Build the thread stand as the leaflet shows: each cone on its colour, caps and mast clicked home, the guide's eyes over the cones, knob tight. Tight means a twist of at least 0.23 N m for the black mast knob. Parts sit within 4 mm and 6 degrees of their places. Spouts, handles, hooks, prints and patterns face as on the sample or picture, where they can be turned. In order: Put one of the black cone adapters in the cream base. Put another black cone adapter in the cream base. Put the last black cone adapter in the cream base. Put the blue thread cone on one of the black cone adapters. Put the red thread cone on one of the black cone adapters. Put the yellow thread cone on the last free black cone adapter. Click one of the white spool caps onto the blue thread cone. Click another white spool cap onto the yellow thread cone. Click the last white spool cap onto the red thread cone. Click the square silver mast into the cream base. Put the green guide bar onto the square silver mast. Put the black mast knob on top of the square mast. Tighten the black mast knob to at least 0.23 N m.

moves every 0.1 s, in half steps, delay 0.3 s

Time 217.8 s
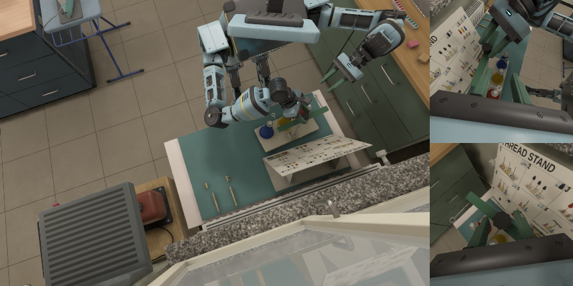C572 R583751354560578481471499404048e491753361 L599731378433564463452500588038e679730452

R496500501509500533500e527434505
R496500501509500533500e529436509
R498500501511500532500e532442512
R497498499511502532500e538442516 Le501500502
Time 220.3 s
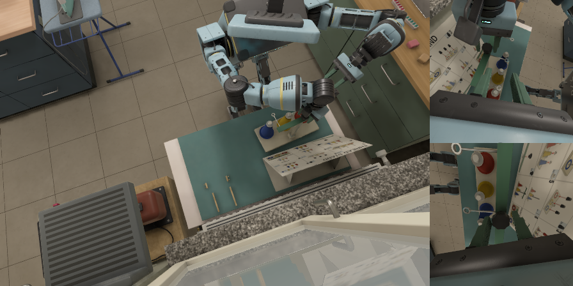C572 R582751354498600500577502437042e510715370 L599731378433564463452500588038e679730453

R500500500503396501500e497492503
R500500500503402501500
R500500500502438499500
hold
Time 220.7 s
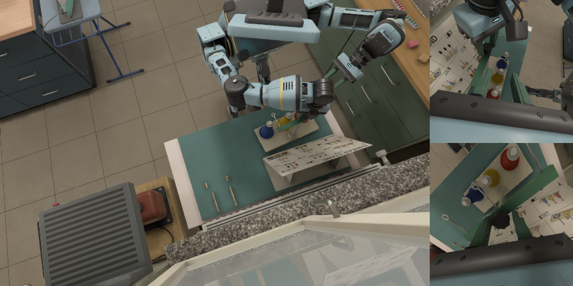C572 R582751354498600500600502501042e510716370 L599731378433564463452500588038e679730453

hold
R500500500500500500460
R500500500500500500460
R500500500500500500460
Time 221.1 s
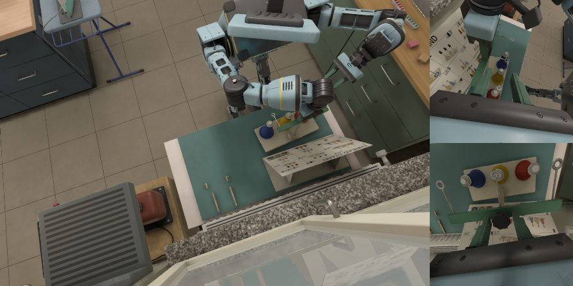C572 R582751354498600501589501546042e509716370 L599731378433564463452500588038e679730453

R500500500500500500490
R500500500500500500490
R500500500500500500490
hold
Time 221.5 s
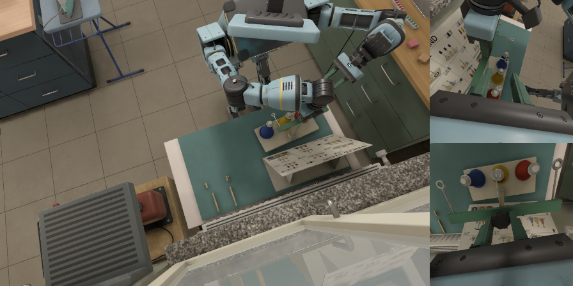C572 R582751354498600501589501546032e509716370 L599731378433564463452500588038e679730453

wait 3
R500500500498544501500e499488504
R500500500498588501500
R500500500497604499500
R500500500496606499500
R500500500496606499500
R500500500496606499500e496482508
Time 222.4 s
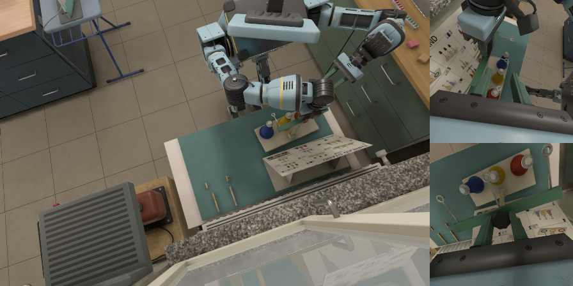C572 R582751354498600501600502506032e509713371 L599731378433564463452500588038e679730453

R502502499496606499500
R502502499496606499500
R501502497496606499500
R501502497494604500500e499480509
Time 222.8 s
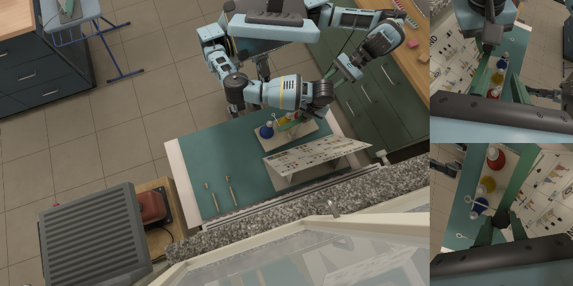C572 R582751354498600502581503441032e509711371 L599731378433564463452500588038e679730453

R501502497494604500500
R501502497494606502500
R501502497492606503500
R501502497492606503500e501478515
